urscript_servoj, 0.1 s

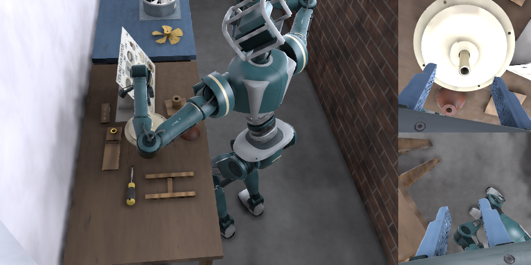R joints 113 60 -105 109 -77 91 -91, 427 -277 230, 1 1 -100, -66 -75 -1, 36. L joints 124 102 -106 131 -83 107 99, 270 402 218, 0 -1 -100, 92 -38 1, 68. Torso joints 349. Base. Camera -716 919 1371, 49 -41 -76, -62 -79 3
servoj([1.9737, 1.0489, -1.8293, 1.9066, -1.3508, 1.5826, -1.5895]) # right
rq_move(171) # right
servoj([2.1671, 1.7795, -1.8542, 2.2924, -1.4482, 1.8664, 1.7312]) # left
rq_move(97) # left
set_torso([0.349])
set_base([0.000, 0.000, 0.0000])

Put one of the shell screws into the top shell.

servoj([2.1638, 1.7684, -1.8542, 2.2725, -1.4500, 1.8633, 1.6861]) # left
set_base([0.000, 0.000, -0.0006])
